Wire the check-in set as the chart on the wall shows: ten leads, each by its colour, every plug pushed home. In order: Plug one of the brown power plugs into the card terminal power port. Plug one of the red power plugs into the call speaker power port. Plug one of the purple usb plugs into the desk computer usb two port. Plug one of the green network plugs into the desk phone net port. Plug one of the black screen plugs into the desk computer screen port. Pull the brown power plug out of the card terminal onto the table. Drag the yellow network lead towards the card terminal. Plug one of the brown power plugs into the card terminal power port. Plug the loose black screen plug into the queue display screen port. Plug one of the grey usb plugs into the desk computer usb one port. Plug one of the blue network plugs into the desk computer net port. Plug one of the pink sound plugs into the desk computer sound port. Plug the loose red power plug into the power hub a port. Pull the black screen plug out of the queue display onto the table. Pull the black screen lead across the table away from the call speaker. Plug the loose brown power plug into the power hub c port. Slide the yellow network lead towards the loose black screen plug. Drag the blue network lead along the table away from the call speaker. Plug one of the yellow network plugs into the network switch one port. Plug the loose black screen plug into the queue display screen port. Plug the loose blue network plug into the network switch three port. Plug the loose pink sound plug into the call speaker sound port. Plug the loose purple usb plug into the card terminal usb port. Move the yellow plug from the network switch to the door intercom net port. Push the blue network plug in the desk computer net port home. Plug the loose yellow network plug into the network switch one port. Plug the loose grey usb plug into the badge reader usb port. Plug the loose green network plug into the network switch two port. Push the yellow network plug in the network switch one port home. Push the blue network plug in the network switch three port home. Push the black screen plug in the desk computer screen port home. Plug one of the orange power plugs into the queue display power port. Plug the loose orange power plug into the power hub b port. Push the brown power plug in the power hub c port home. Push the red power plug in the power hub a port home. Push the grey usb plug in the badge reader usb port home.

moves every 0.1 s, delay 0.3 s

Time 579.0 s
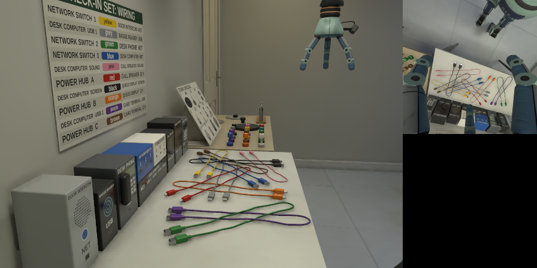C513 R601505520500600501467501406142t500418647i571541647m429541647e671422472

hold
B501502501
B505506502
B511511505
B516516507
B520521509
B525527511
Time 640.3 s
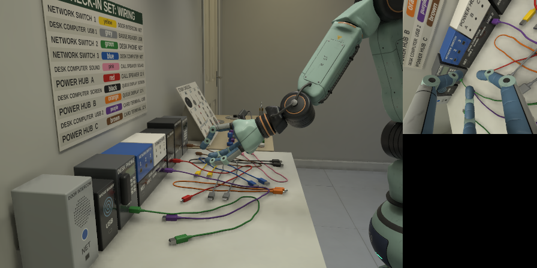C513 R506559460414547518546588491030t500477647i520512646m480511646e616466468

B495488500
B497494500
hold
hold
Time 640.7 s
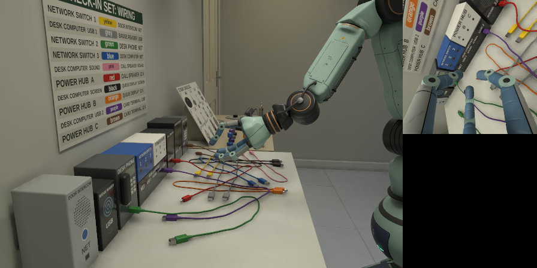C513 R511559467414547518546588491030t500477647i520512646m480511646e621466475

hold
hold
R501500501t500499500i501501501m499501501
R505502508500503500500t500498500i502501501m498502501
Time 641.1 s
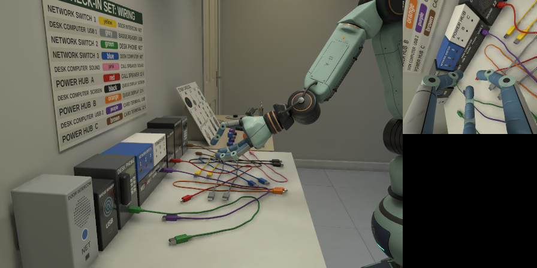C513 R511560467414547518547588491030t500477647i520512646m480511646e621466475

R510503515499508500500i502501500
R511503517498514501500m499501500
R510503517498520501500
R511504519498526500500
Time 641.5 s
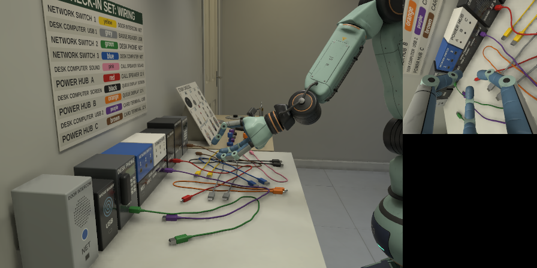C513 R513560471415547522546588488034t500475647i521513647m479512647e622466476

R513504521497529500500
R514504522497530500500
R513503522497532501500
R512503522497531501500
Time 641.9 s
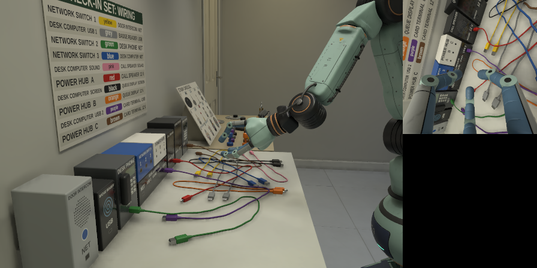C513 R519562480427548548537588469035t500475647i522513647m478513647e618467474

R512503522497531500500
R513503523497532500500
R512504522497532500500
R511504523497531501500
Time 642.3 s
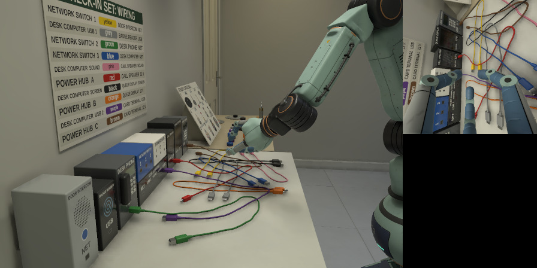C513 R525563491455551574517586451035t500475647i522513647m478513647e610471470

R511503523497531501500
R512503523497531500500
R511504522497530500500
R511504522497530501500
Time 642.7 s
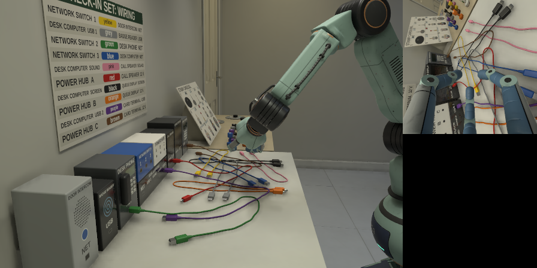C513 R532565501493555583491583444035t500475647i522513647m478513647e601476470

R511504523497531501500
R511504524497531501500
R512505523496531500500
R512505522496530500500
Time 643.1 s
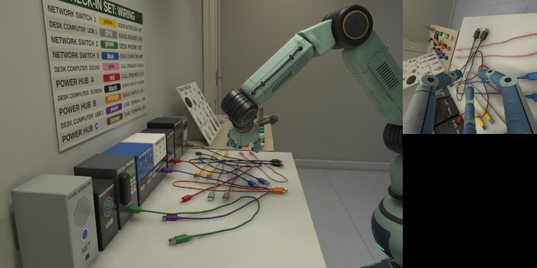C513 R538567511529560575465580450035t500475647i522513647m478513647e592482473

R512506522497529501500
R512506522497530501500
R512506522497530500500
R512507521497530500500
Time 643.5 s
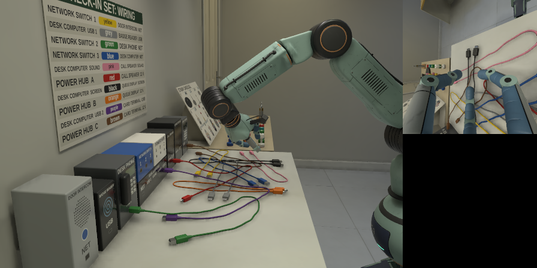C513 R544569520558564551445576467035t500475647i522513647m478513647e585489482

R513508519497529501500
R512509517497526501500
R511509514497524500500
R509508511497520500500
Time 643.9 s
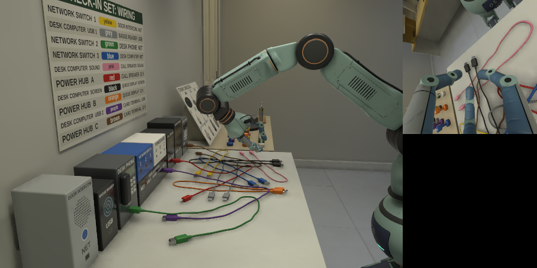C513 R551573529574567513434574494035t500475647i522513647m478513647e581496494

R508508509498517501500
R508510506499512501500
R508511504499507500500
R505507502
